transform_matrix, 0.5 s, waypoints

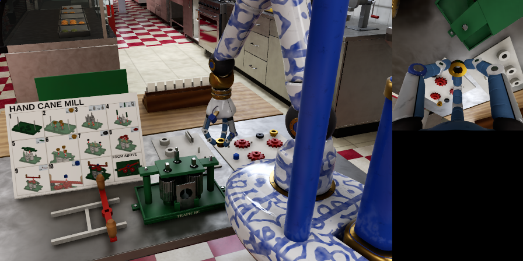R 374 16 158, -1 -1 -100, 99 12 -1, 27, tips 0 -22 145, 19 11 145, -18 10 146. Base. Camera -417 630 689, 75 -49 -44, -55 -83 -1
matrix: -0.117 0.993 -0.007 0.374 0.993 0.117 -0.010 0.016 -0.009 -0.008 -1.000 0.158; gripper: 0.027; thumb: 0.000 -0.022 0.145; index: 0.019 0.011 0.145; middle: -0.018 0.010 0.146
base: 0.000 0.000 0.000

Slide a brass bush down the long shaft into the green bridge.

matrix: -0.078 0.997 -0.013 0.390 0.997 0.079 0.003 0.168 0.004 -0.013 -1.000 0.201; gripper: 0.012; thumb: 0.000 -0.006 0.138; index: -0.001 0.000 0.134; middle: 0.002 -0.001 0.134
